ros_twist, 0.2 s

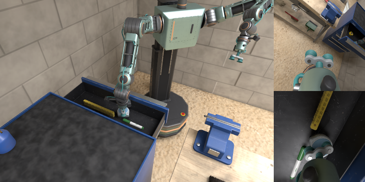R 484 -542 37, -21 2 -98, -97 9 22, 0. L 524 131 300, 44 -46 -77, -49 -84 23, 40. Camera 1188 -669 824, -72 22 -66, 29 96 0

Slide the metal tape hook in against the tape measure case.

right_twist: {linear: {x: 0.001, y: -0.001, z: -0.006}, angular: {x: 0.01, y: 0.03, z: 0.00}}
right_gripper: {position: 0.000}
left_twist: {linear: {x: 0.000, y: 0.000, z: 0.000}, angular: {x: 0.00, y: 0.00, z: 0.00}}
left_gripper: {position: 0.040}
